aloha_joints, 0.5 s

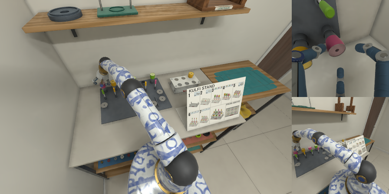R joints -19 69 5 36 8 47 -36, 764 311 130, 38 34 -86, 52 69 50, 71, tips 0 -43 146, 38 22 146, -38 22 146. Torso joints 594. Base. Head -14 50. Camera 15 133 763, 62 -15 -77, -23 -97 0
[-0.329, 1.202, 0.091, 0.621, 0.146, 0.826, -0.632, 0.50, 0.000, -0.043, 0.146, 0.038, 0.022, 0.146, -0.038, 0.022, 0.146, 0.594, 0.000, 0.000, 0.000, -0.237, 0.877]

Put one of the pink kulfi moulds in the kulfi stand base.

[-0.328, 1.236, 0.098, 0.645, 0.147, 0.769, -0.644, 0.38, 0.000, -0.033, 0.147, 0.031, 0.018, 0.146, -0.030, 0.018, 0.146, 0.594, 0.000, 0.000, 0.000, -0.237, 0.877]
